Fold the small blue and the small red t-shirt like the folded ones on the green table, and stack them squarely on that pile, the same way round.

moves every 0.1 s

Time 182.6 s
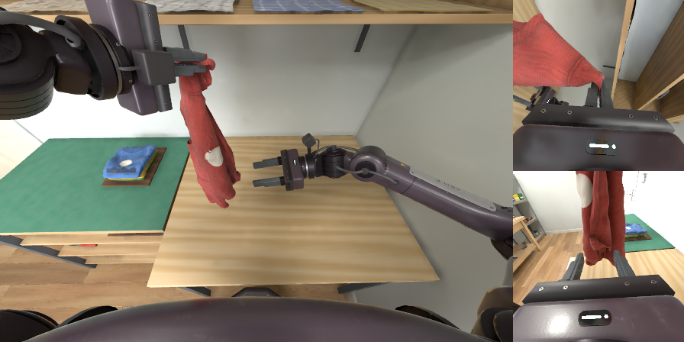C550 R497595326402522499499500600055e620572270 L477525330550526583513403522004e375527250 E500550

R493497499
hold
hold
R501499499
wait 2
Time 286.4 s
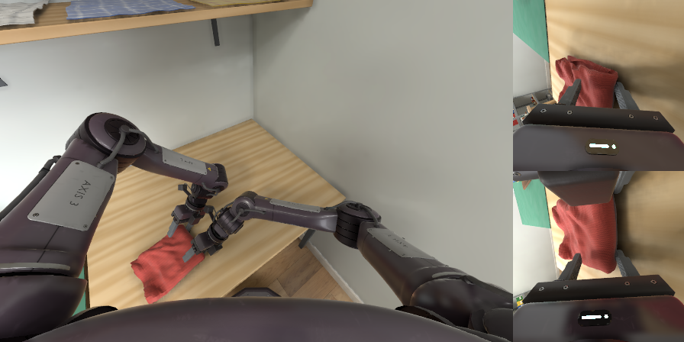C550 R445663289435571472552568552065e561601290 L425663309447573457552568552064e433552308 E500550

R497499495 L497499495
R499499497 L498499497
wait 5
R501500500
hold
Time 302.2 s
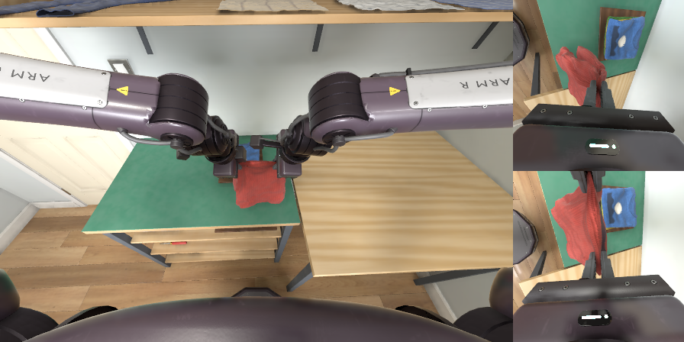C550 R514596338482586547500452588009e595517289 L486596337516587547500452588008e407510286 E500550

B535517505
B539519506
B539519506
L501498495 B535517505
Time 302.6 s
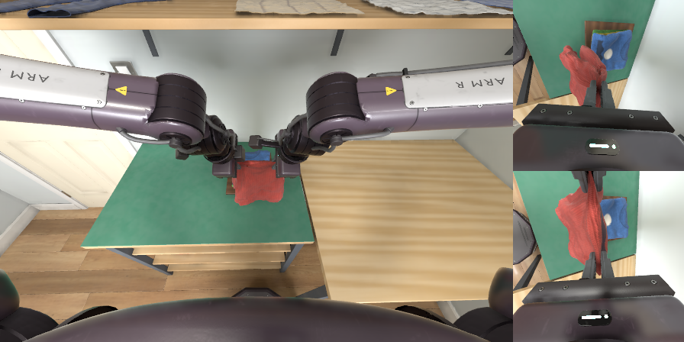C550 R515597336483587546500454589009e598516285 L486597336517587546500454589008e410510281 E500550

B526512503
B516507502
hold
hold
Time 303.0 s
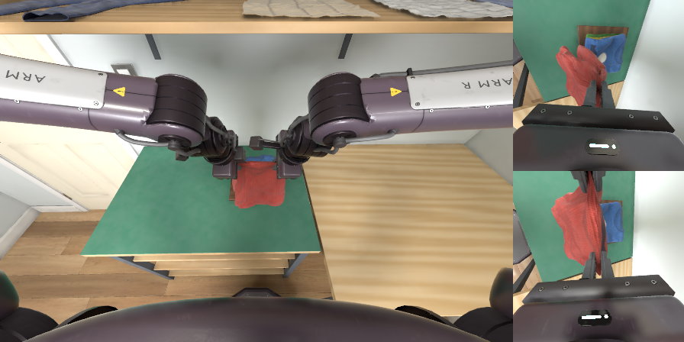C550 R515596336483587546500453588009e596516287 L486596335517587546500453588008e408509283 E500550

hold
hold
hold
hold
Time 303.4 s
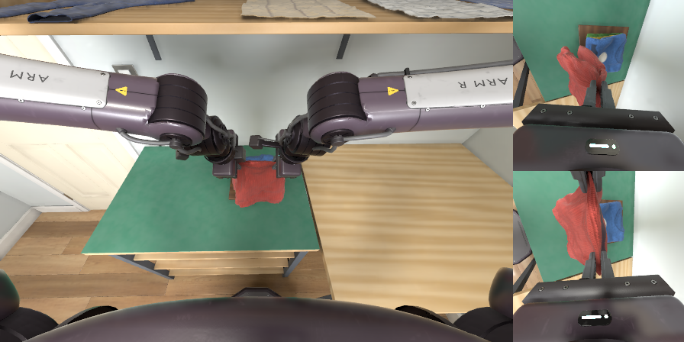C550 R514596337482587546500453588009e595516289 L486596337517587546500453588008e408510285 E500550

hold
hold
hold
R500499498 L500499498
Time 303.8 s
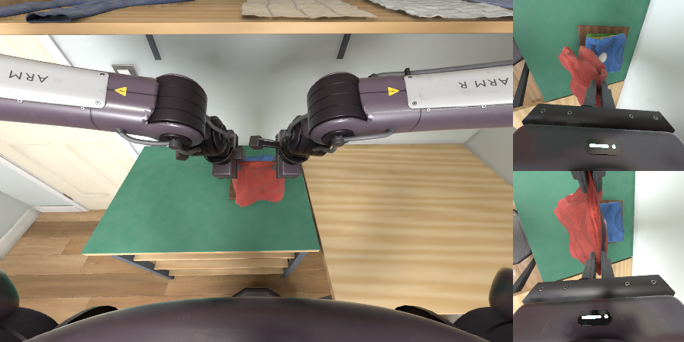C550 R514596337482587546500453588009e596516288 L486596336517587546500453588008e408510285 E500550

hold
hold
hold
hold
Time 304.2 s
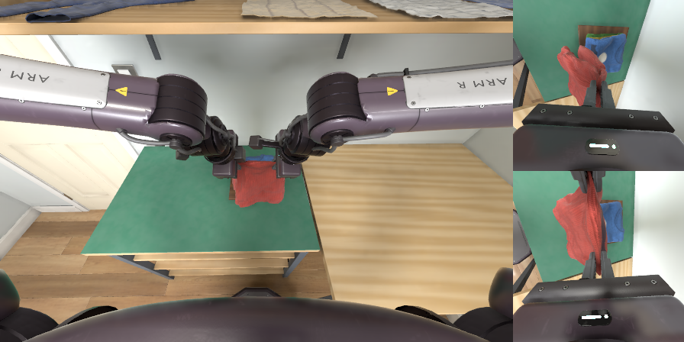C550 R514597337483587546500453588009e596516288 L486597336517587546500453588008e408510285 E500550

hold
hold
hold
hold
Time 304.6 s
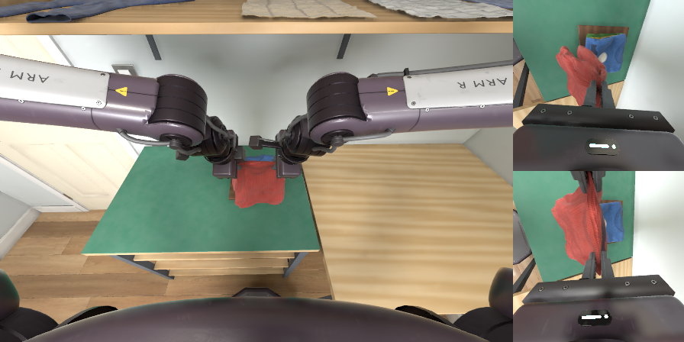C550 R514596337483587546500453588009e595516288 L486597336517587546500453588008e408510285 E500550

hold
hold
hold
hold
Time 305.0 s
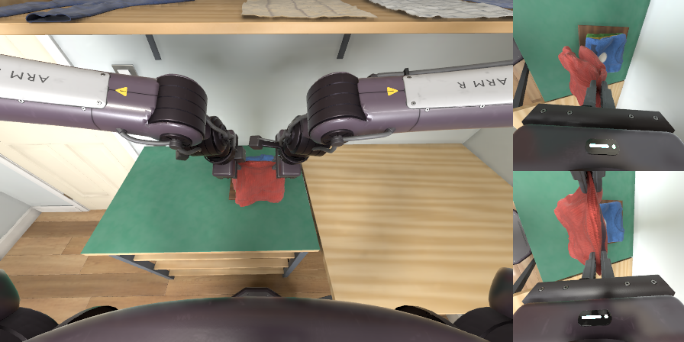C550 R514596337483587546500453588009e595516288 L486597336517587546500453588008e408510285 E500550

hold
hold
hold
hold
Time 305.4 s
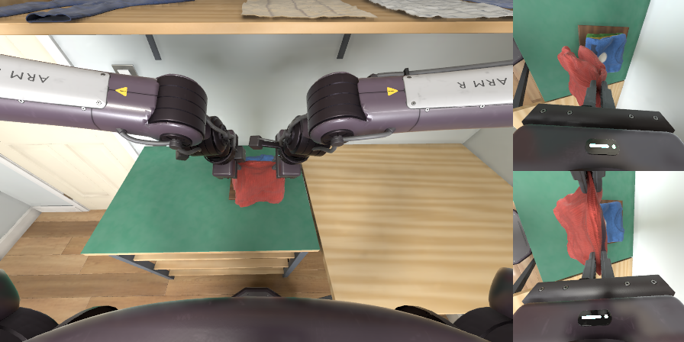C550 R514596337483587546500453588009e596516288 L486597336517587546500453588008e408510285 E500550

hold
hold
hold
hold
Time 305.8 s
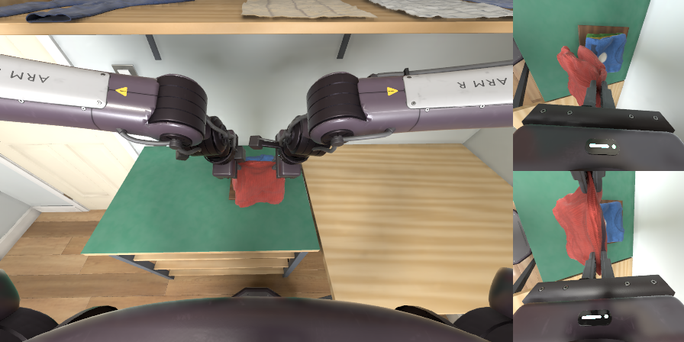C550 R514596337483587546500453588009e595516288 L486597336517587546500453588008e408510285 E500550

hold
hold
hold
R500499501501499500500 L500498501501499500500
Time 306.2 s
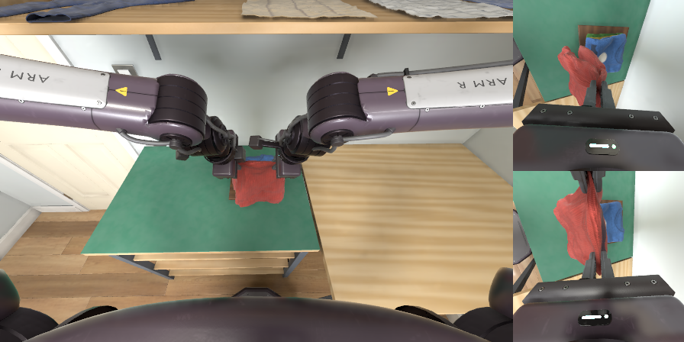C550 R514596337482587546500453588009e596516288 L486596336517587546500453588008e408510285 E500550

R499498503502499500500 L500498503502499500500
R499497505503499500500 L499497504503499500500
R499496506504500500500 L499496506504499499500
R499496508504500500500 L498496508504499499500
